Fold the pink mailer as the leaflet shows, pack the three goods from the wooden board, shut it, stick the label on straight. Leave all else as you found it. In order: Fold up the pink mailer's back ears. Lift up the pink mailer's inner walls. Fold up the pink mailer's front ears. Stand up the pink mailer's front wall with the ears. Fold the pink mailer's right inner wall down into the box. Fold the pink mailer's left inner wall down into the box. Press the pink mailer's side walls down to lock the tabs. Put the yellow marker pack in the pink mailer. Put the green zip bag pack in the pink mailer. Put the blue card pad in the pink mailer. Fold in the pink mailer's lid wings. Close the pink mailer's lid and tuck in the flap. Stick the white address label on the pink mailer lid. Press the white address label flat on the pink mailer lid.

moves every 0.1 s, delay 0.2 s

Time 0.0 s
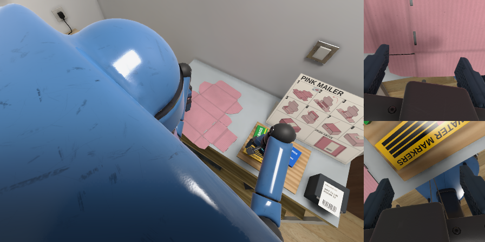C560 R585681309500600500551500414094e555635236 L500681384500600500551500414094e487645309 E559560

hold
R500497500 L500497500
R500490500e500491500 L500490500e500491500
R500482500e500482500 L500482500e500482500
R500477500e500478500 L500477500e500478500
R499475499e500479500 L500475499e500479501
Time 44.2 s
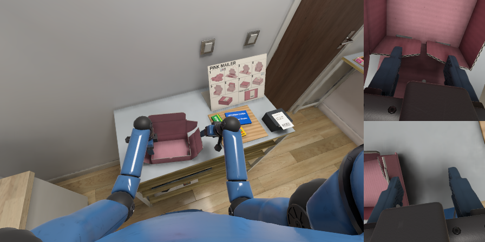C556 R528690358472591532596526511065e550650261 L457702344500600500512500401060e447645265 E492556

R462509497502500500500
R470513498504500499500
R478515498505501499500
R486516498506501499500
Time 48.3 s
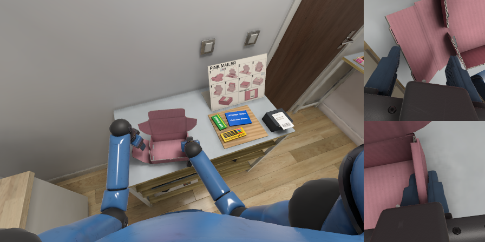C556 R508712357493581559599500511013e549650253 L438685340503598521597503476065e443649251 E492556

L462507506504479486500
L464515508503491487500
L476523508504497490500
L490525507505498493500
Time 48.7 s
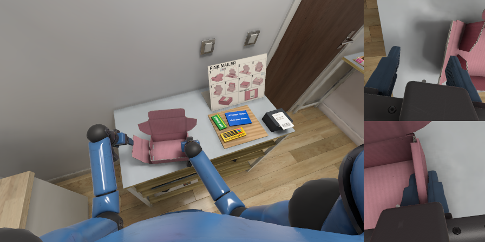C556 R508712357493581559599500511013e549650253 L422688343515594530598482510065e439649251 E492556

L506515505504499497500
L519502505503500499500
L531490505502500500500
L538483505
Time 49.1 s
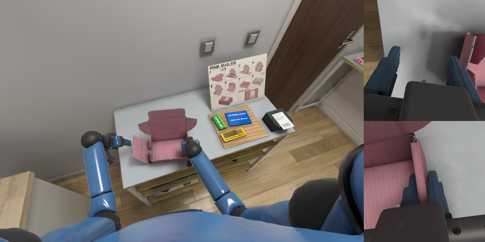C556 R508712357493581559599500511013e549650253 L424694345521591536596474511065e439649249 E492556

L542486505
L543492505
L543499505
L540506505501500500500
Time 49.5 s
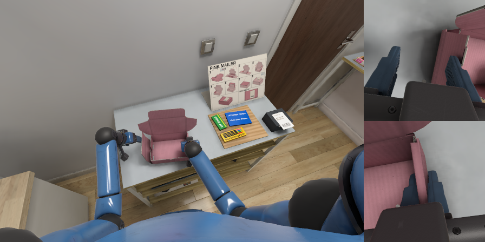C556 R508712357493581559599500511013e549650253 L441689347520591537596474511065e442649248 E492556

L533511504502500501500
L525514503504499501500
L518515502506499502500
L512515500506499503500
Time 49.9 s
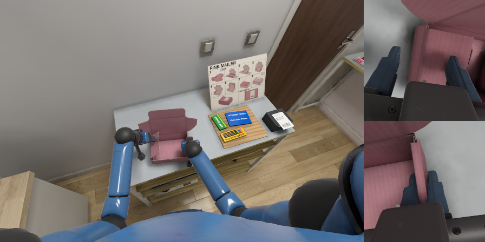C556 R508712357493581559599500512013e549650253 L455692349518590539596476511065e444649247 E492556

L507515500506499504500
L503516500506498504500
L500515500506499506500
L497514499506499507500
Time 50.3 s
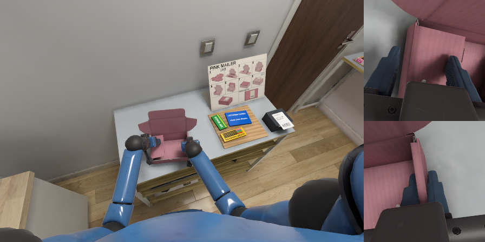C556 R508712357493581559599500512013e549650253 L460699349512586549597480511065e444650241 E492556

L495514499505499508500
L493514499505500508500
L493513500504500507500
L493513502502499507500
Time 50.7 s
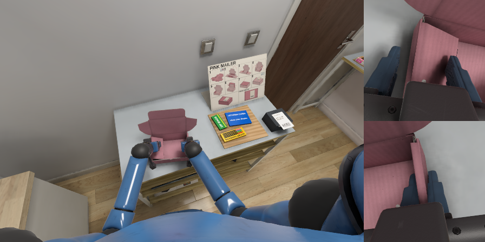C556 R508712357493581559599500511013e549650253 L458705349502582557599490511065e444650237 E492556

L495512505501500506500
L497511506500500504500
L498508505500500503500
L499506503
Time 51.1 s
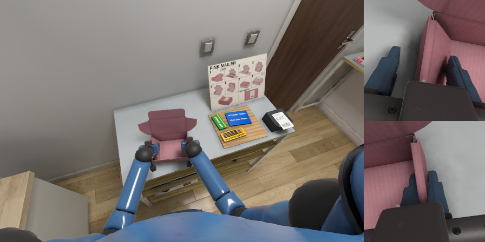C556 R508712357493580559599500511013e549650253 L456710351495581559599498511065e445650239 E492556

L499503502
hold
hold
L500500501500500501460
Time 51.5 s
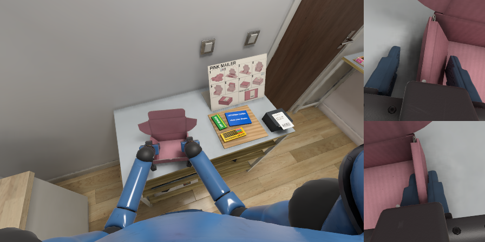C556 R508712357493580559599500511013e549650253 L456712351494581559599499511065e445650240 E492556

L500500501500500501460
L500500500500500500460
hold
L499500500500500500460
L499500501500500500460
